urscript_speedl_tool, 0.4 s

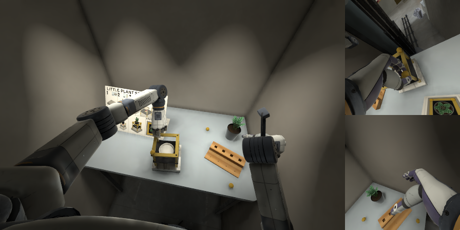R 350 487 310, 6 76 64, 100 0 -10, 96, tips 15 -12 123, 21 106 124, 4 106 125, -13 107 122, -28 104 102. L -83 641 441, 0 100 0, -3 0 100, 15, tips 27 -31 124, 22 -65 125, 5 -56 124, -10 -41 57, -20 -34 62. Base. Camera 1648, 0 75 66, 100 0 0

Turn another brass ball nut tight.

speedl(in_tool([0.000, 0.000, 0.000, 0.00, 0.00, 0.00]), a=5) # right
rq_move(0) # right
set_thumb([0.000, 0.000, 0.000]) # right
set_index([0.000, 0.000, 0.000]) # right
set_middle([0.000, 0.000, 0.000]) # right
set_ring([0.000, 0.000, 0.000]) # right
set_little([0.000, 0.000, 0.000]) # right
speedl(in_tool([-0.001, -0.001, -0.001, 0.00, 0.01, -0.85]), a=5) # left
rq_move(167) # left
set_thumb([-0.023, 0.019, 0.003]) # left
set_index([0.002, -0.012, 0.000]) # left
set_middle([0.002, -0.040, 0.004]) # left
set_ring([-0.001, 0.001, 0.010]) # left
set_little([-0.003, -0.007, -0.004]) # left
set_base([0.000, 0.000, 0.000])
